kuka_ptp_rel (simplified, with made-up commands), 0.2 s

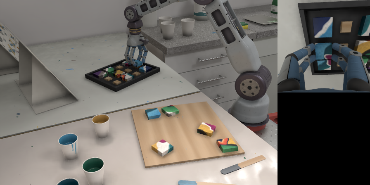R joints 53 27 87 0 66 -77, 671 -468 941, 0 0 -100, 91 40 0, 44, tips 18 -30 146, 18 30 146, -18 30 147, -18 -30 147. Torso joints 269. Camera 1116 843 1484, -29 -84 -47, -94 34 -5

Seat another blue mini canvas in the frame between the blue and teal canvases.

PTP_REL {A1 -0.05, A2 0.45, A3 0.58, A4 0.00, A5 -1.03, A6 0.05}
GRIP(29.5)
